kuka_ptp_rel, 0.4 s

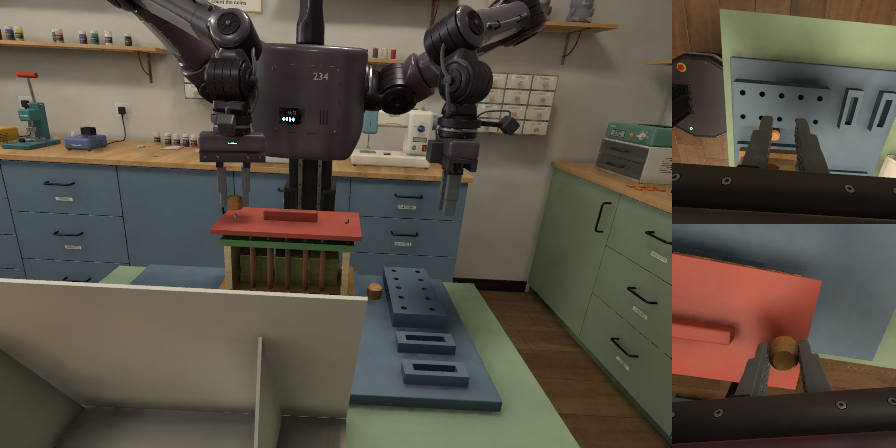R joints 132 25 -124 112 -62 28 -22, 440 -100 199, 0 0 -100, 25 -97 0, 27. L joints 140 48 -138 109 -73 27 51, 462 284 214, 0 0 -100, 100 -1 0, 22. Torso joints 724. Base. Camera 1146 89 409, -94 0 -33, -2 100 5

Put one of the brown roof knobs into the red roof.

R: PTP_REL {A1 -0.27, A2 -0.08, A3 -0.11, A4 -0.12, A5 0.13, A6 -0.24, A7 -0.04}
R: GRIP(0.4)
